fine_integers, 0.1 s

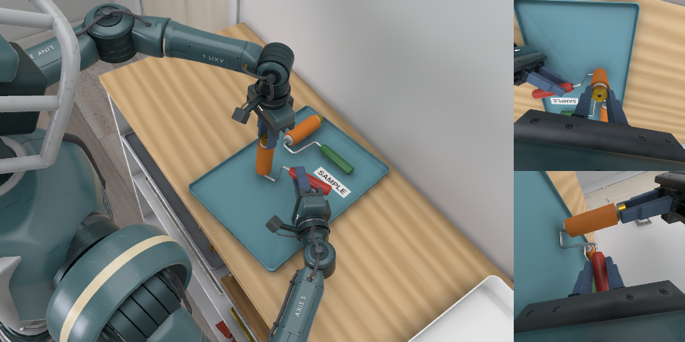R 519 -177 77, 67 74 -6, 8 1 100, 24. L 511 -85 144, 1 0 -100, 32 95 0, 26. Base. Camera -28 -450 908, 48 34 -81, 64 -76 6
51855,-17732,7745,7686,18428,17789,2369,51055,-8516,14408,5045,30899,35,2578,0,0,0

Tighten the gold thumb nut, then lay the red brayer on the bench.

51849,-17716,7788,7640,18452,17758,118,51023,-8529,14435,12119,28866,130,2133,-12,7,0
